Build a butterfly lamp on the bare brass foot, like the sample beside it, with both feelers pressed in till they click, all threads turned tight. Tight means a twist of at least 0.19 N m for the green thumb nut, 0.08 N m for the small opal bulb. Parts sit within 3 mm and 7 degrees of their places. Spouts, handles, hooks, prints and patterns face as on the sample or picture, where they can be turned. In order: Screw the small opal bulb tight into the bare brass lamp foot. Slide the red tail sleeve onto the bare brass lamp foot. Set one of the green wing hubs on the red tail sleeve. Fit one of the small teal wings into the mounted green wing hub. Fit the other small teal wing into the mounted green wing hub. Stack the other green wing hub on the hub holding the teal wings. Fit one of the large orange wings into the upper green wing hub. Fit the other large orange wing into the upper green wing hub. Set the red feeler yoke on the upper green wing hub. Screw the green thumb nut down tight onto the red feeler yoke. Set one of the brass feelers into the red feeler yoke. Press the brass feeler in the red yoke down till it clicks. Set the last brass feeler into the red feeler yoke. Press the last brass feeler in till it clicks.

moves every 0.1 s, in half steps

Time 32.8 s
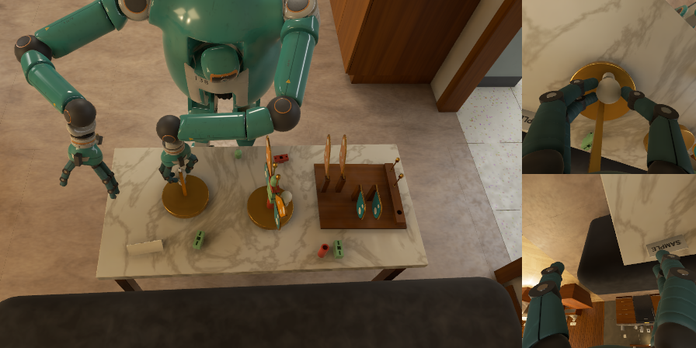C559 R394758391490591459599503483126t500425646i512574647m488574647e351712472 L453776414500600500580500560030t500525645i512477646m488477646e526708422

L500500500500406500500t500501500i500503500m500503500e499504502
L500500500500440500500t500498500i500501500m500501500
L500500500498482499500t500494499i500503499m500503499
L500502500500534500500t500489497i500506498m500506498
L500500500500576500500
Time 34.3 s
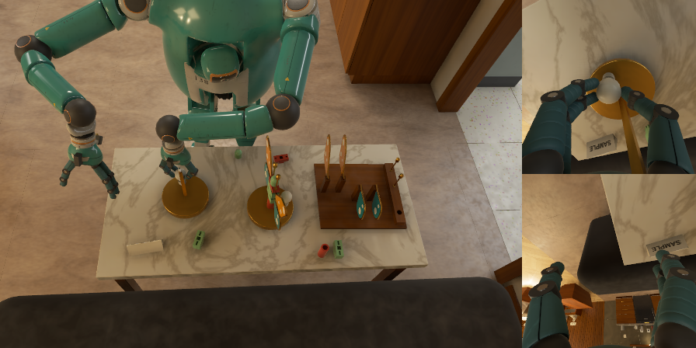C559 R393758391490591459599503483126t500425646i512574647m488574647e351712472 L453776414501600500594499466029t500524645i512478646m488479646e526705422

L500500500500404500500
L500498500500400500500
L499500502500402500500
L500500500500402500500
L500500500500400500500e502504501
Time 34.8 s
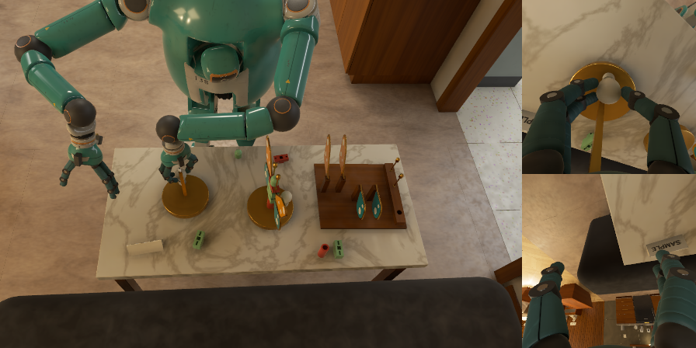C559 R394758391490591459599503483126t500425646i512574647m488574647e351712472 L453776414500600501580499560030t500525645i512477646m488478646e526708422

L500500500498406499500t500497500i500503500m500502500
L500500500498440499500t500498500i500501500
L500500500500482500500t500494499i500504499m500505499
L500500500500534500500t500491497i500506498m500508498
L500500500500576500500t500491497i500507498
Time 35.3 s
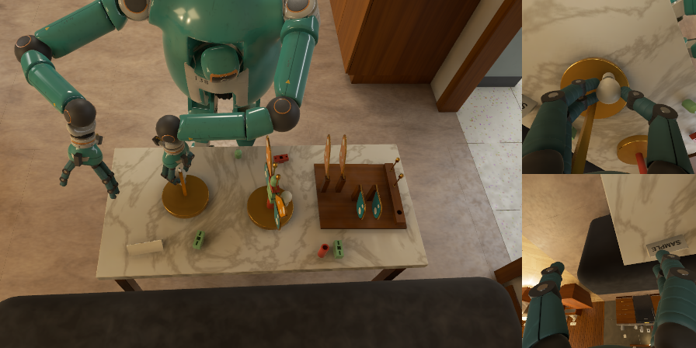C559 R394758391490591459599503483126t500425646i512574647m488574647e351712472 L453776414501600500568500573026t500523645i512479646m488480646e526708422

L500500500500596500500t500490497i500508498m500508498
L500500500502600501500
L500500500502600501500e499488497
L500500500500598500500
L500500500500598500500
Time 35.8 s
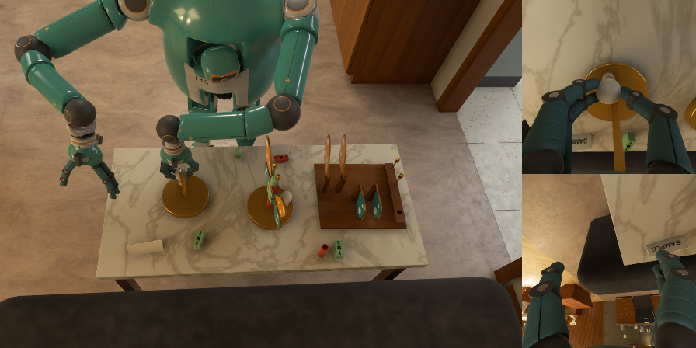C559 R394758391490591459599503483126t500425646i512574647m488574647e351712472 L453776414500600500600500491026t500523645i512480646m488480646e526706422

L500500500500592500500
L500500500500558500500
L500500500500522500500
hold
hold
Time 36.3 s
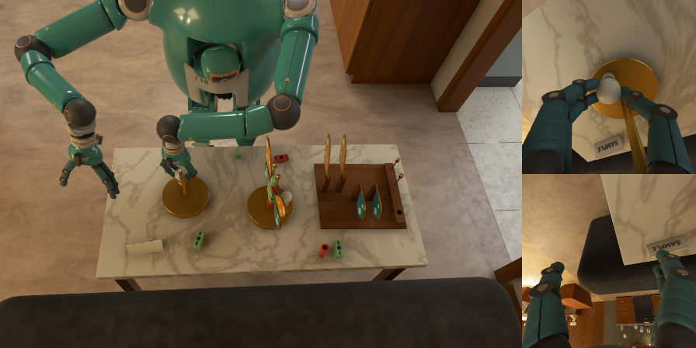C559 R394758391490591459599503483126t500425646i512574647m488574647e351712472 L453776414500600500590500457026t500523645i512480646m488480646e526705422

L500500500500502500500t500493498i500505499m500506498
L500500500500498500500t500498499i500502499m500502499
L500500500500462500500t500501500i500499500m500499500
L500500500500424500500t500502500i500498500m500498500e500500500
L500500500500406500500i500498500
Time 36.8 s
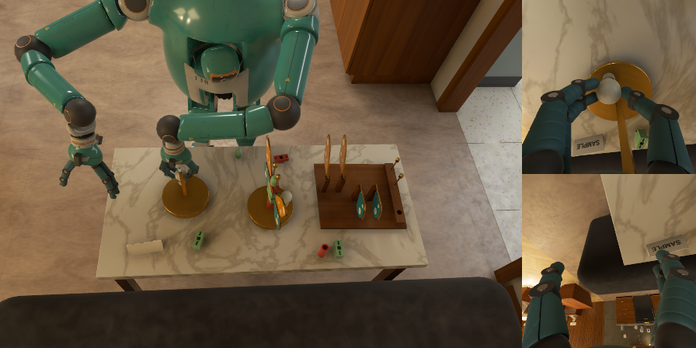C559 R394758391490591459599503483126t500425646i512574647m488574647e351712472 L453776414500600500600500491029t500525645i512478646m488478647e526706422

L500500500500402500500m500499500
L500502500500400500500
L500500500500400500500t500499500i500499500m500499500
L499500502500400500500m500498500e499504502
L499500502500408500500t500497500i500503500m500503500
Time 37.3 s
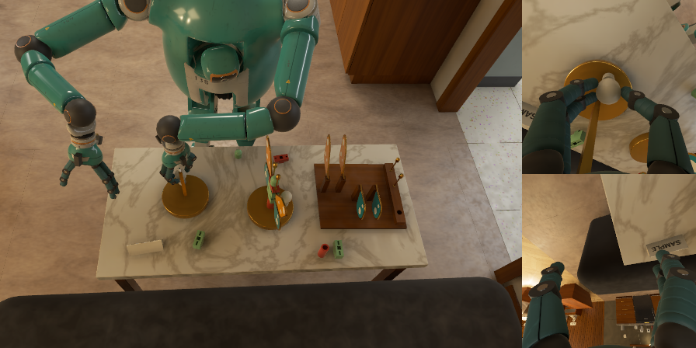C559 R394758391490591459599503483126t500425646i512574647m488574647e351712472 L453776414500600500568500574031t500525645i512477646m488477647e526708422

L500500500500440500500t500499500i500501500m500502500
L500502500500480500500t500495499i500503500m500505499
L501500498500534500500t500492498i500505499m500507498
L500500500500576500500t500491497i500506498m500508498
L500500500500596500500t500490497i500508498m500509498
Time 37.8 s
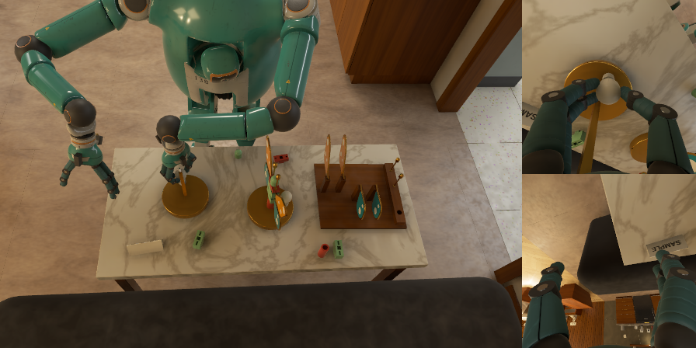C559 R394758391490591459599503483126t500425646i512574647m488574647e351712472 L453776414500600500580500560026t500523645i512480646m488479646e526708422

L500500500500600500500
L501500498500600500500e497486497
L500500500500598500500t500490497
L500500500500598500500
L500500500500594500500t500492498i500505499m500506498
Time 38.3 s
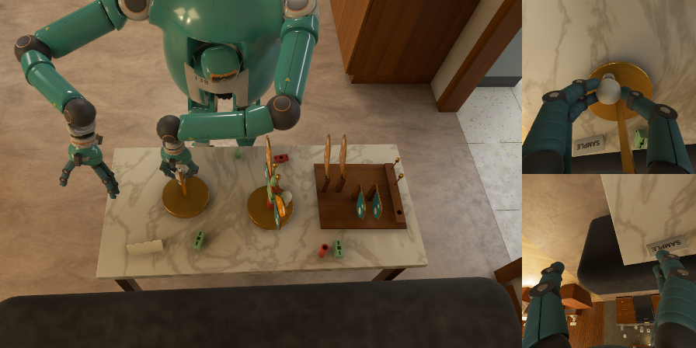C559 R394758391490591459599503483126t500425646i512574647m488574647e351712472 L453776414500600500596500473026t500523645i512480646m488480647e526706422

L500500500500562500500t500497499i500502499m500502499
L500500500500518500500t500501500i500499500m500499500
L500500500500466500500t500502500i500498500m500498500
L500500500500424500500t500502500i500498500m500498500e498500499
L500500500500404500500
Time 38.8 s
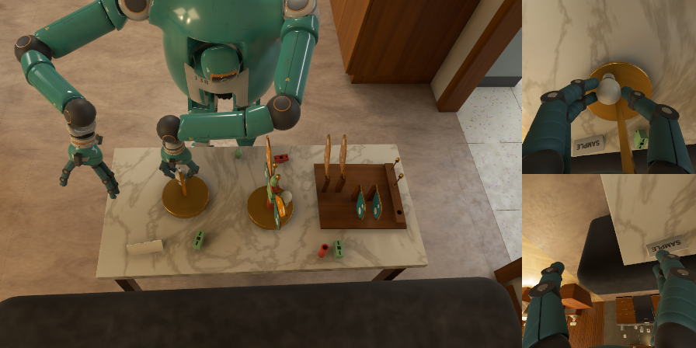C559 R394758391490591459599503483126t500425646i512574647m488574647e351712472 L453776414500600500600500492031t500525645i512478646m488477647e526706422

L500500500500400500500
L500500500500402500500t500499500i500499500m500498500
L500500500500402500500t500499500i500499500
L500500500500400500500t500500501i500498500e499506502
L500500500500406500500t500497500i500503500m500504500
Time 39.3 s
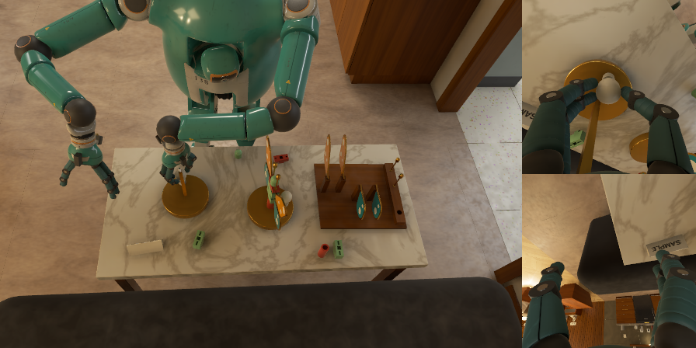C559 R394758391490591459599503483126t500425646i512574647m488574647e351712472 L453776414500600500568500574032t500525646i512476646m488475647e526708422

L498500499500440500500t500498500i500502500m500503500
L499502502500482500500t500494498i500505499m500505499
L500500500500534500500t500491497i500506498m500506498
L500500500500576500500t500490497i500507498m500507498
L500500500500596500500t500490497i500508498m500508498
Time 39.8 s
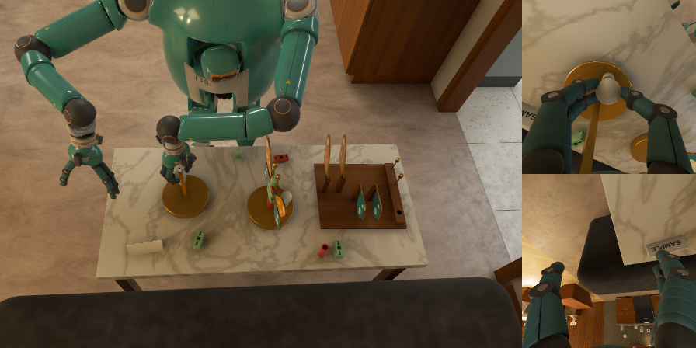C559 R394758391490591459599503483126t500425646i512574647m488574647e351712472 L453776414500600500580500560026t500522645i512479646m488479646e526708422

L500500500500598500500e499484497
L498500499500598500500t500490497
L498500499500600500500
L500500500502600501500
L500500500502592501500t500492498i500505499m500505499
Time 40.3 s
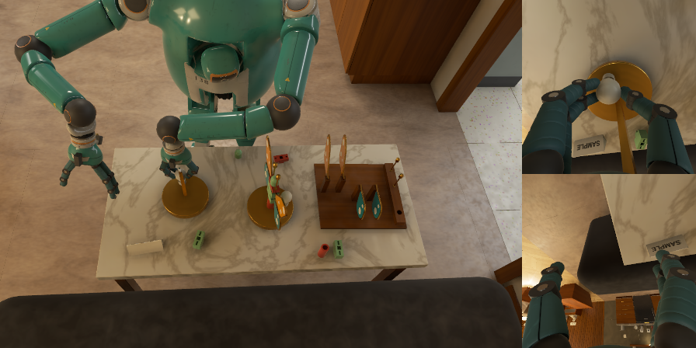C559 R394758391490591459599503483126t500425646i512574647m488574647e351712472 L453777414500600500596500473026t500522645i512480646m488480646e526706422

L500500500500560500500t500497499i500502499m500502499
L500500500500520500500t500501500i500499500m500499500
L500500500500468500500t500502500i500498500m500498500
L500500500500424500500t500502500e498500499
L499500502498404499500
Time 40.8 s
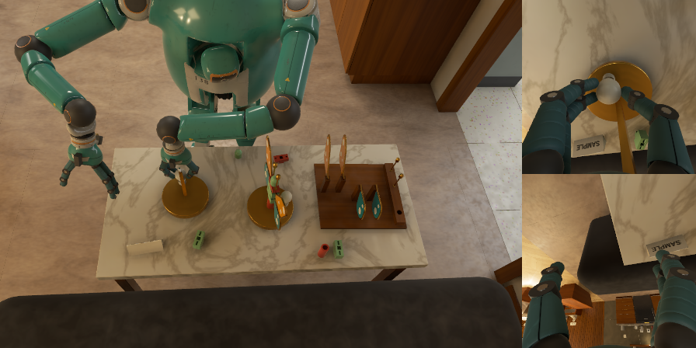C559 R394758391490591459599503483126t500425646i512574647m488574647e351712472 L453776414500600500600500491030t500525645i512478646m488478646e526706422

L500500500498400499500
L500500500500402500500i500499500m500498500
L500500500500400500500
L500500500500400500500i500499500e500506500
L500500500500406500500t500496500i500503500m500504500
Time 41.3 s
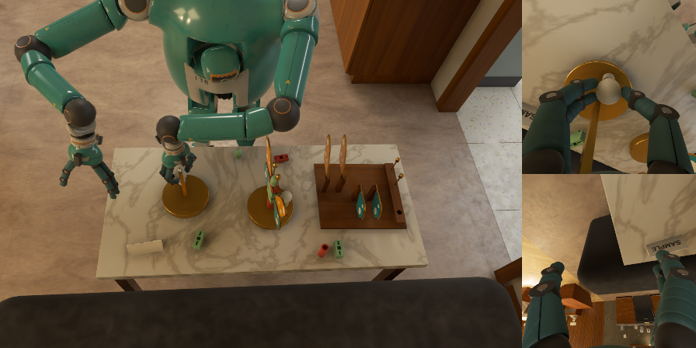C559 R394758391490591459599503483126t500425646i512574647m488574647e351712472 L453777414500600500574500568032t500525645i512477646m488476647e526708422

L500500500500440500500t500498500i500501500m500502500
L500500500500482500500t500495498i500504499m500504499
L500500500500534500500t500491497i500506498m500506498
L500500500500576500500t500490497i500507498m500507498
L500500500500596500500t500490497i500507498m500507498
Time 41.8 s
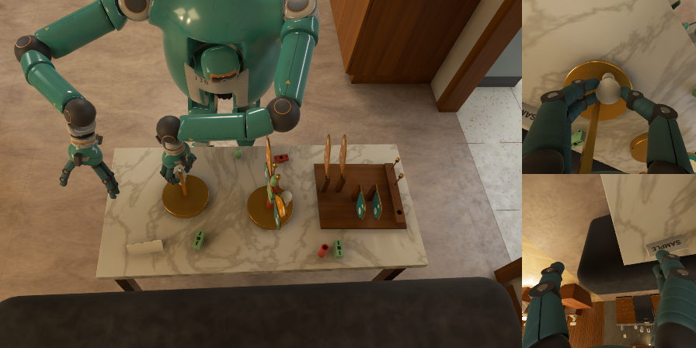C559 R394758391490591459599503483126t500425646i512574647m488574647e351712472 L453777414500600500580500560026t500522645i512479646m488479646e526708422

L498500499500600500500e498486499
L498500499500600500500i500507498
L500500500502598501500
L500500500502598501500
L498500499500594500500t500493498i500505499m500505499
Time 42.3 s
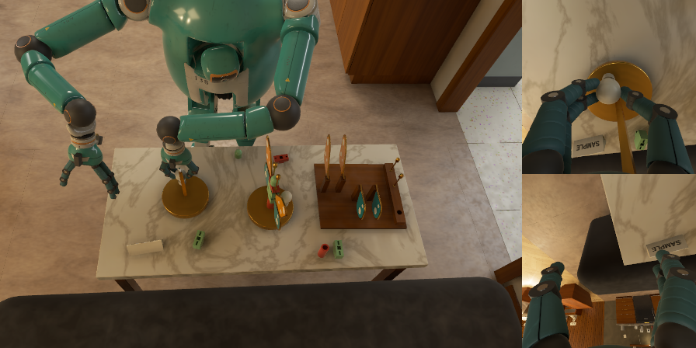C559 R394758391490591459599503483126t500425646i512574647m488574647e351712472 L453777414500600500596500474026t500522645i512479646m488480646e526706422

L500500500500562500500t500498500i500502500m500502500e496490499
L499500502500520500500t500501500i500499500m500499500
L499500502500466500500t500502500i500498500m500498500
L500500500500424500500
L500500500500404500500
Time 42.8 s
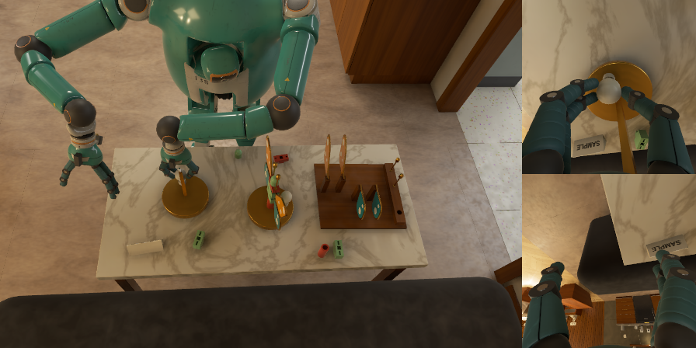C559 R394758391490591459599503483126t500425646i512574647m488574647e351712472 L453777414500600500600500491030t500525645i512477646m488478646e526706422

L500500500500400500500
L500500500500400500500e500504500
L500500500500400500500
L500500500500402500500
L499500502500408500500t500497500i500503500m500502500
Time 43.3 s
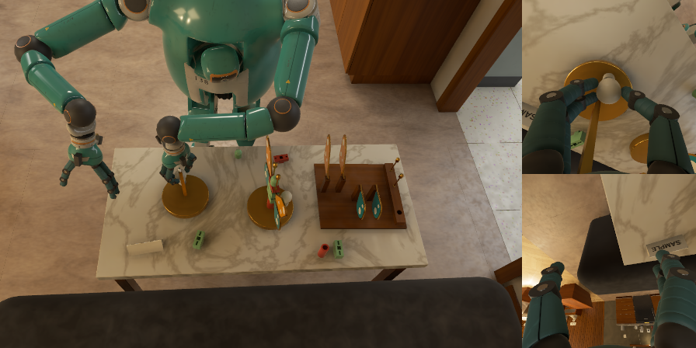C559 R394758391490591459599503483126t500425646i512574647m488574647e351712472 L453777414500600500568500573031t500525645i512477646m488478646e526708422

L500500500498440499500t500498500i500501500m500501500
L500500500498480499500t500495498i500503499m500504499
L500500500500534500500t500491497i500505498m500507498
L500500500502576501500t500490497i500506498m500507498e499488497
L501500498500596500500i500506499m500507498
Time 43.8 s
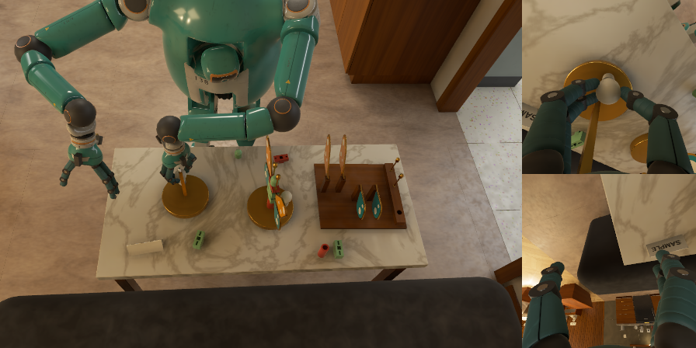C559 R394758391490591459599503483126t500425646i512574647m488574647e351712472 L453777414500600500574500567026t500522645i512479645m488479646e526708422

L501500498500600500500i500506499m500508498
L500500500500600500500
L500500500500598500500i500507498
L500500500500598500500t500491497e496488499
L498500499500592500500
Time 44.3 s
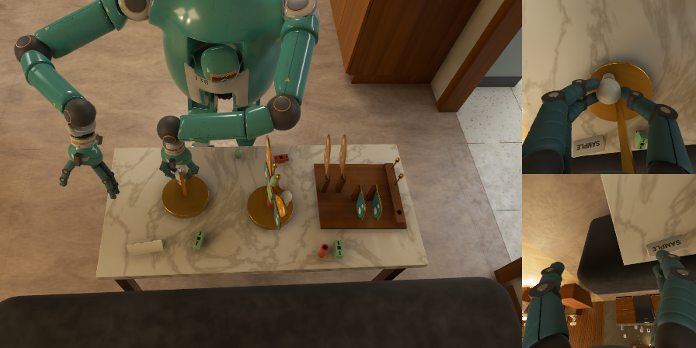C559 R394758391490591459599503483126t500425646i512574647m488574647e351712472 L453777414500600500596500474026t500522645i512480646m488480646e526706422

L498500499500560500500
hold
L500500500
hold
Lt500493498i500504499m500505499
L500500500500502500500t500498500i500502500m500502500
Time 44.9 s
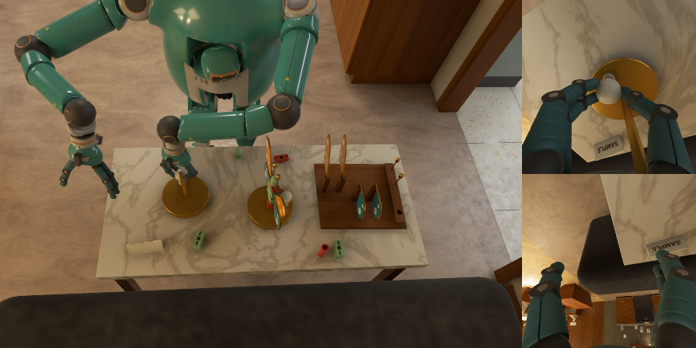C559 R394758391490591459599503483126t500425646i512574647m488574647e351712472 L453777414500600500590500457026t500523645i512480646m488480646e526705422

L500500500500498500500t500501500i500499500m500499500
L500500500500464500500t500502500i500498500m500498500
L500500500500424500500
L500500500500404500500e497504501
L500500500500402500500
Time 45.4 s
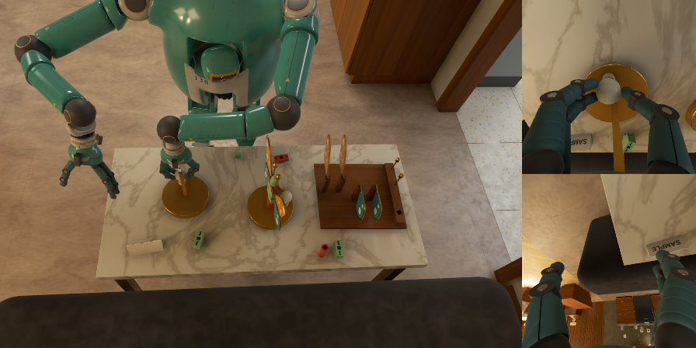C559 R394758391490591459599503483126t500425646i512574647m488574647e351712472 L453777414500600500600500510030t500525645i512478646m488477646e526706422

L500500500500400500500
L499502502500400500500
L500500500500402500500e500506500
L500500500500408500500t500497500i500502500m500503500
L500500500500440500500i500501500m500502500
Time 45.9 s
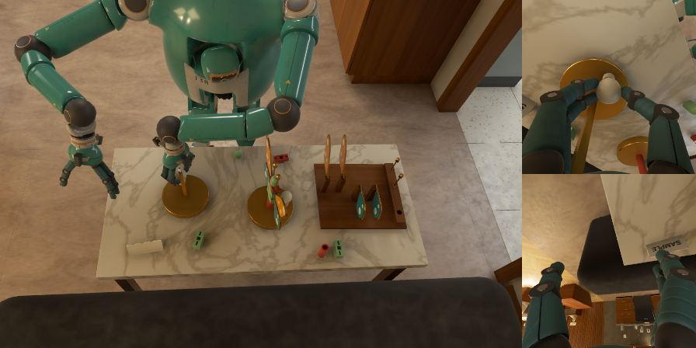C559 R394758391490591459599503483126t500425646i512574647m488574647e351712472 L453777414500600500557500582029t500524645i512478646m488478646e526708422

L500500500500480500500t500492498i500505499m500506498
L500500500500534500500t500488496i500509498m500509497
L500500500500576500500t500488496i500509497m500510497
L500500500500596500500t500487496i500510497m500510497
L500500500500600500500
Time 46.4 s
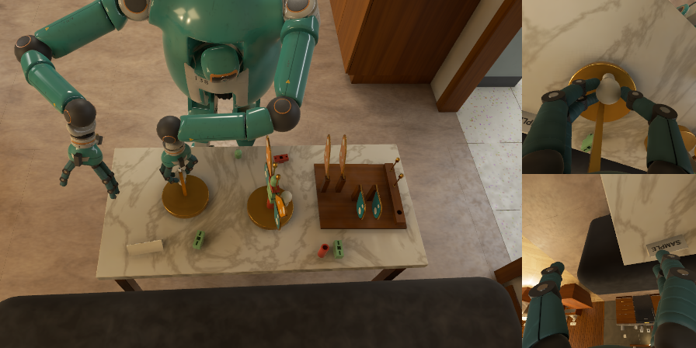C559 R394758391490591459599503483126t500425646i512574647m488574647e351712472 L453777414500600500590500544025t500522645i512480646m488480646e526708422

L500500500500598500500e497484497
L500500500500598500500
L498500499500600500500
L498500499500594500500t500491497i500507498m500508498
L500500500500562500500t500497499i500502499m500502499
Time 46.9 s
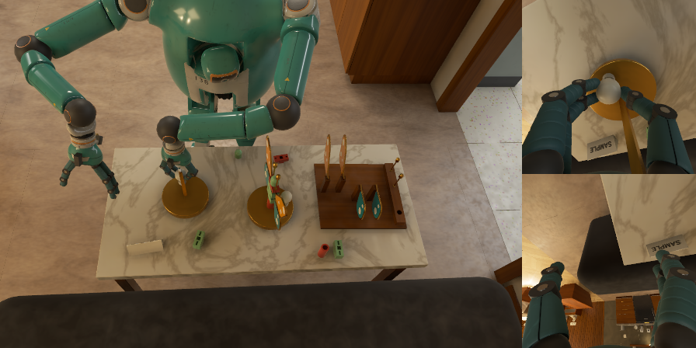C559 R394758391490591459599503483126t500425646i512574647m488574647e351712472 L453777414500600500592500460025t500523645i512480646m488480646e526705422

L500500500500518500500t500501500i500499500m500499500
L500500500500466500500t500502500i500498500m500498500
L500500500500424500500e499502502
L500500500500404500500m500499500
L500500500500400500500
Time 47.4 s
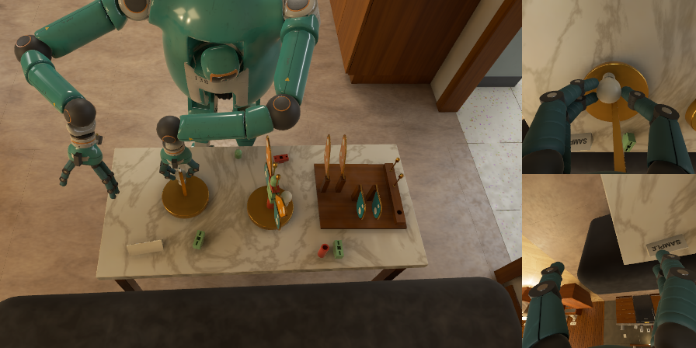C559 R393758391490591459599503483126t500425646i512574647m488574647e351711472 L453777414500600500600500510030t500525645i512478646m488478646e526706422

L499502502500402500500
L500500500500402500500e500506500
L500500500500400500500
L500500500500406500500t500497501i500502501m500502501
L500500500500440500500t500497500i500501500m500501500
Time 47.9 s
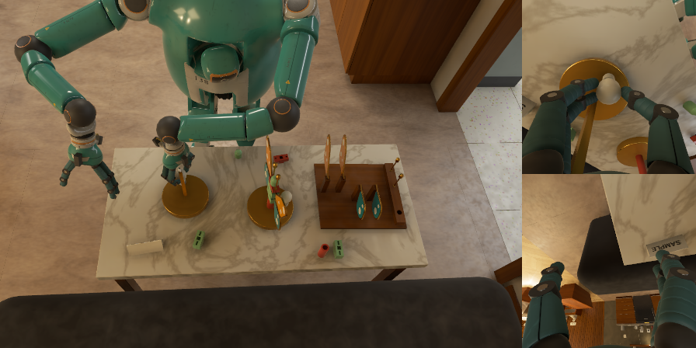C559 R394758391490591459599503483126t500425646i512574647m488574647e351712472 L453777414500600500562500579030t500525645i512478646m488478646e526709422

L500500500500482500500t500492498i500505499m500505499
L500500500500536500500t500487495i500509497m500509497
L500500500500580500500m500509497
L500498500500600500500t500487495i500510497m500510497e499484497
L498498499500604500500t500487496
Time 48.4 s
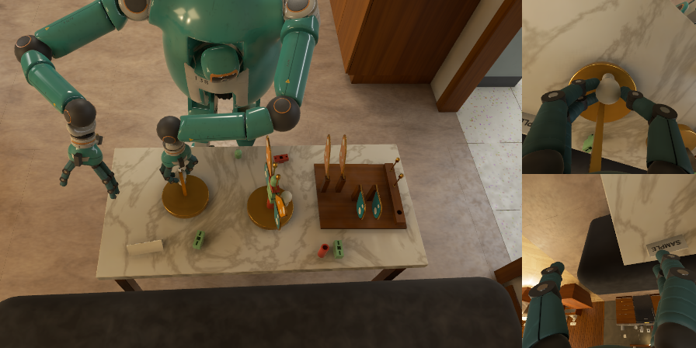C559 R394758391490591459599503483126t500425646i512574647m488574647e351712472 L453777414500600500591500542025t500522645i512480646m488480646e526708422

L498500499500604500500t500489497i500509498m500508498
L500498500500600500500t500490497i500507498m500507498
L500498500502584501500t500489496i500508498m500507498
L500500500502566501500t500487495i500510497m500509497
L500500500500548500500e496490499
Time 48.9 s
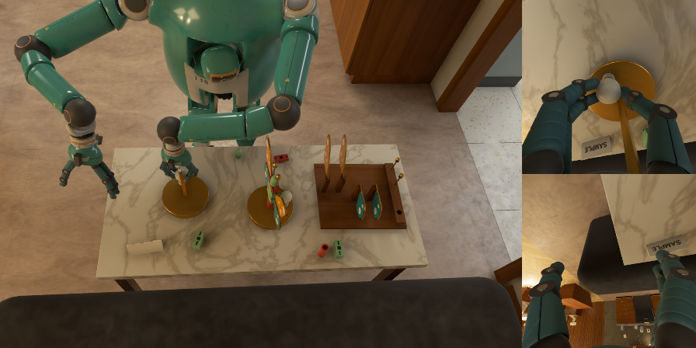C559 R393758391490591459599503483126t500425646i512574647m488574647e351712472 L453777414500600500596500472025t500522645i512479646m488480646e526706422

L499500502500534500500
L499500502500518500500i500511497
hold
L500500504500502500500
hold
Lt500491497i500509497m500506498
Lt500497499i500503499m500502499
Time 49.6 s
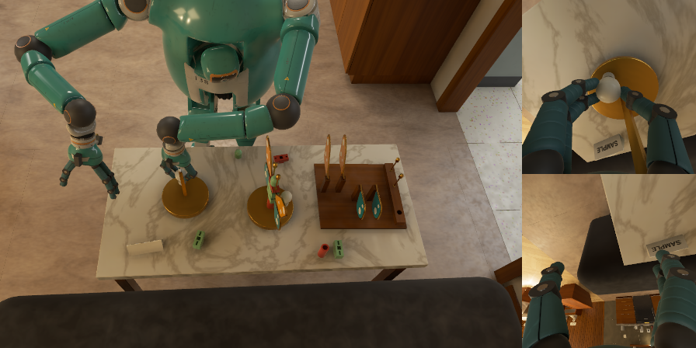C559 R394758391490591459599503483126t500425646i512574647m488574647e351712472 L453777414500600500590500457025t500522645i512479646m488481646e526705422

L500498504t500501500i500499500m500499500
Lt500502500i500498500m500498500
Lt500502500i500496500m500497500
Lt500503500i500495500m500496500
L499494502t500508500i500492500m500491500
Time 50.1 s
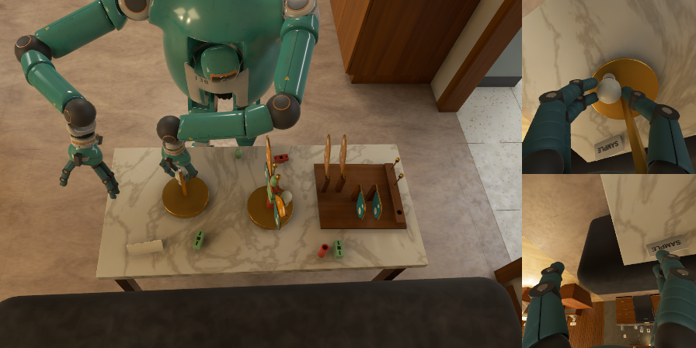C559 R394758391490591459599503483126t500425646i512574647m488574647e351712472 L453777414500600500590500457031t500525645i512476646m488478646e526705422

L494476515t500507500
L493452529t500502500i500498500m500496500
L507428531497496501500
L528414522495492502500
L552412505493488502500
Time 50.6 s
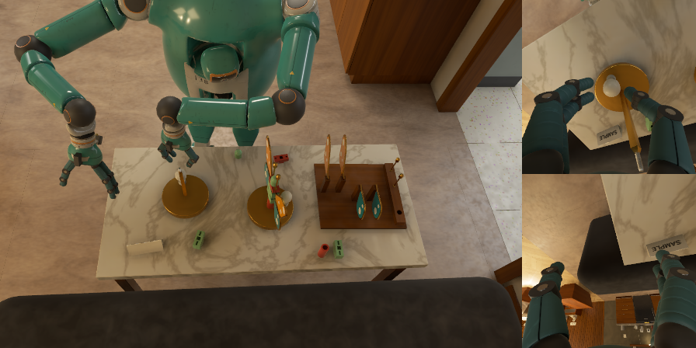C559 R393758391490591459599503483126t500425646i512574647m488574647e351712472 L454762420499600498591500460042t500530645i512471647m488471646e530697420

L566418489493488502500
L574424475493488502500e578448498
L579432466495488502500e582452504
L582438461493486502500
L582442459493486502500
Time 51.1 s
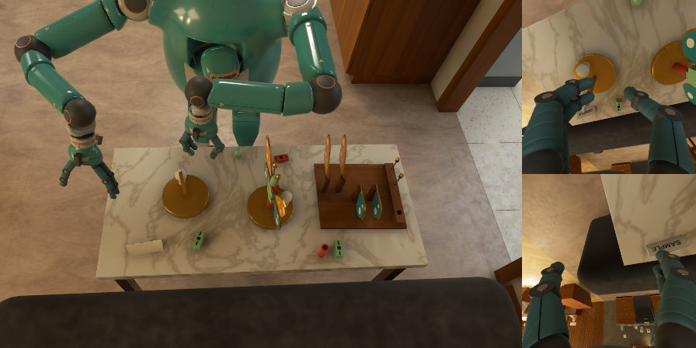C559 R394758391490591459599503483126t500425646i512574647m488574647e351712472 L474742413497600491596500471042t500530645i512471647m488471646e551684420

L583444457493488502500
L586448456493488502500
L586452454491488501500
L589456453491486501500
L591462452491486501500
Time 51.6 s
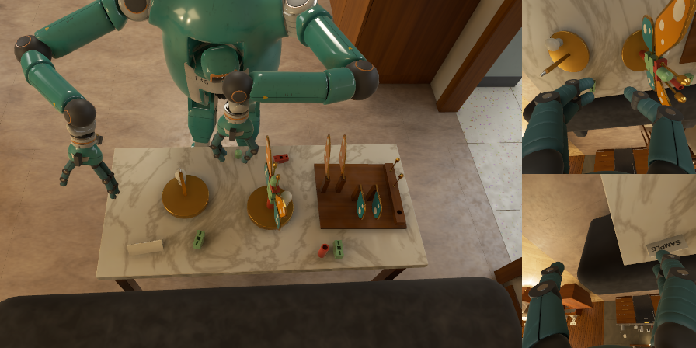C559 R394758391490591459599503483126t500425646i512574647m488574647e351712472 L497729401497598483598500482042t500530645i512471647m488471646e572678427

L591468452491486501500e565482538
L593474452492486499500e560484540
L596482451492486499500e557492541
L598494452491486501500e555500540
L598504452489486500500
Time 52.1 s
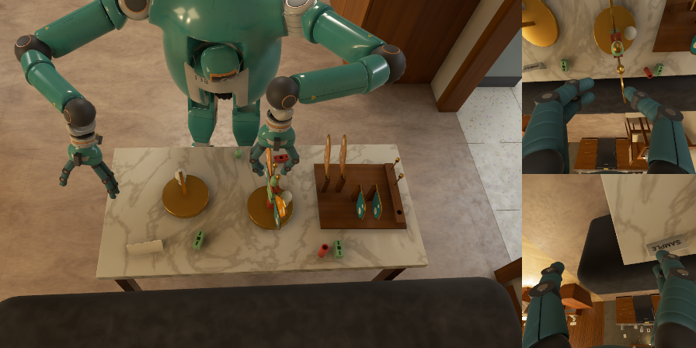C559 R393758391490591459599503483126t500425646i512574647m488574647e351712472 L523723387498597475600500495042t500530645i512471647m488471646e588675438

L595516453490486498500
L591526452490486498500
L586544454490486498500
L580556454490484498500
L571568454490484498500
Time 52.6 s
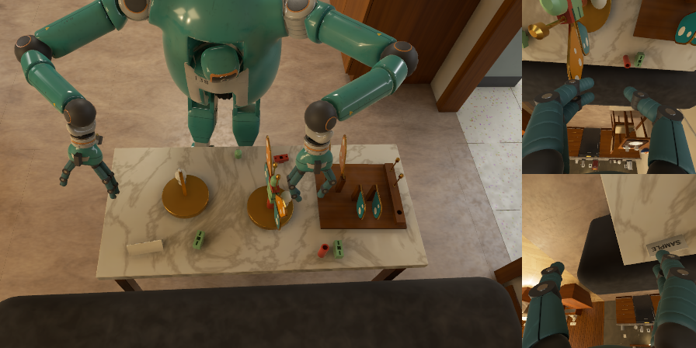C559 R394758391490591459599503483126t500425646i512574647m488574647e351712472 L547732374503594466600500509042t500530645i512471647m488471646e598680446

L560578455490484498500
L549586457490486498500e504532500
L542592458488486498500e498534493
L537594460488484498500
L531596465490484498500
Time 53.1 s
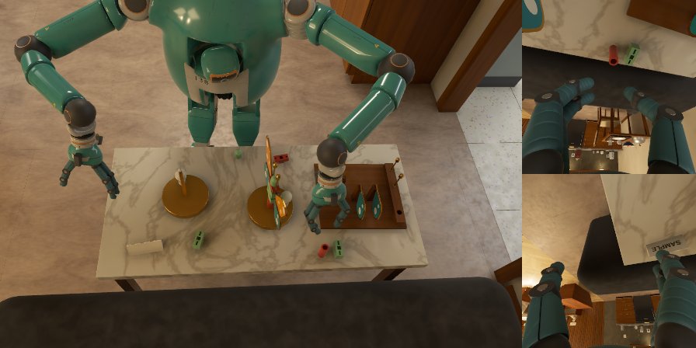C559 R394758391490591459599503483126t500425646i512574647m488574647e351712472 L560755362510591459597499523042t500530645i512471647m488471646e599690445

L519588473492488499500
L511578483493492497500
L505554493
L503528499498498499500
L500510500
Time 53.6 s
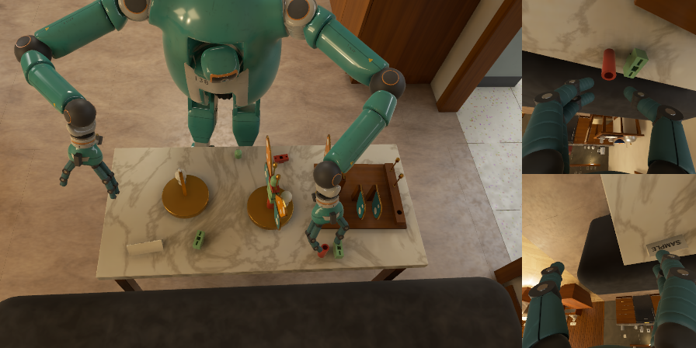C559 R394758391490591459599503483126t500425646i512574647m488574647e351712472 L563772358514588455596500530042t500530645i512471647m488471646e596699443

L500506500
hold
hold
hold
L499518502t500496500i500505500m500504500
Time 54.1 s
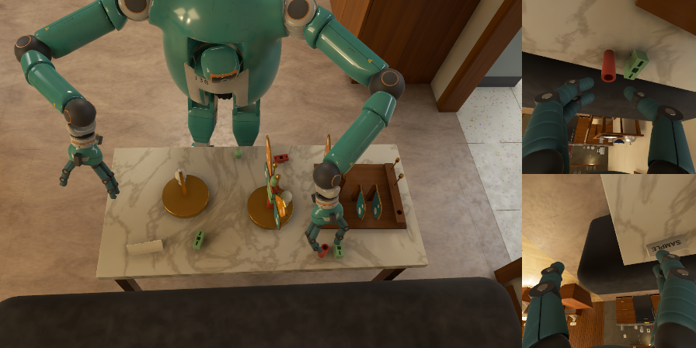C559 R394758391490591459599503483126t500425646i512574647m488574647e351712472 L563773358514588455595500530042t500530645i512471647m488471646e596700443

L499536502
L499544502t500496500i500505500
L500538500t500493500i500507500m500507500
L499526502t500489500i500511500m500511500
L500512500t500490500i500506500m500511500
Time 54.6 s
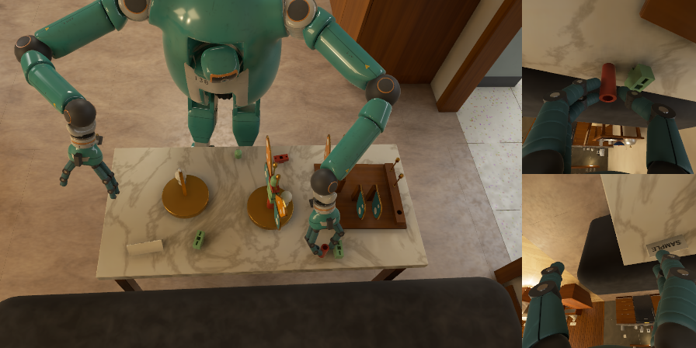C559 R394758391490591459599503483126t500425646i512574647m488574647e351712472 L563782358514588455595500530020t500519645i512482647m488481646e595705442

L500504500t500496500i500505500m500504500
Li500501500m500499500
Lt500497499i500504499m500501499
Lt500493497i500506498m500505498
Lt500491497i500507498m500507498
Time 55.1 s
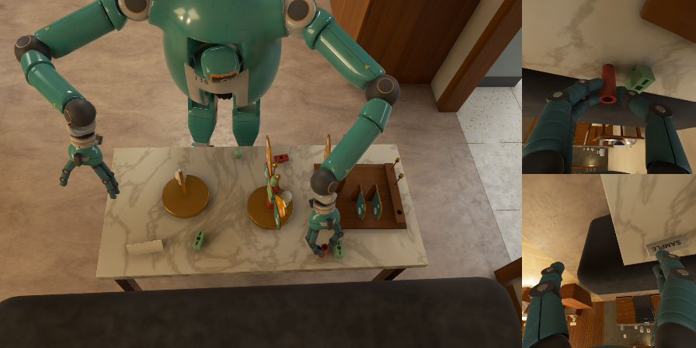C559 R394758391490591459599503483126t500425646i512574647m488574647e351712472 L563782358514588455595500530016t500517645i512484647m488483646e595705442

L500496500t500492497
L499476502
L497450503
L489426513e512456507
L480414524e515448510
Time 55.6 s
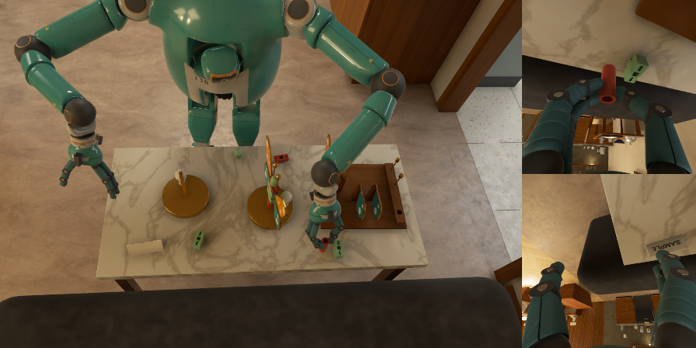C559 R394758391490591459599503483126t500425646i512574647m488574647e351712472 L562771360514588455596500530016t500517645i512484647m488483646e597700443

L474408533
L470406538
L467404536
L464406538502500501500
L460410538
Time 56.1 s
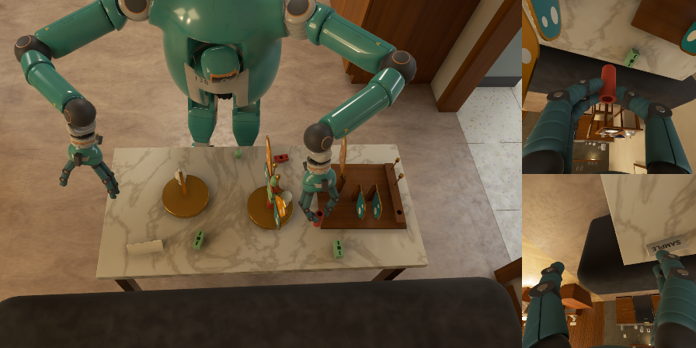C559 R394758391490591459599503483126t500425646i512574647m488574647e351712472 L553746371514588455596500530016t500517645i512484647m488483646e600687446

L456410537
L450414536e486460492
L442418534e478460485
L430428531502500501500
L420438529
